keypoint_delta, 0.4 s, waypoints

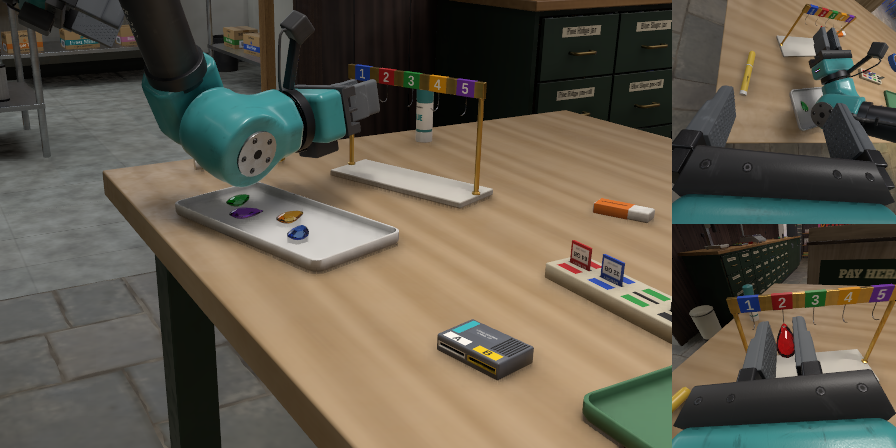R 27 191 965, 71 -9 70, 69 -12 -71, 21. L -266 105 999, 87 47 16, 33 -32 -89, 94. Camera 1103, 0 34 94, 100 0 0

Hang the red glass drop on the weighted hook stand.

R504504505515498485487503514
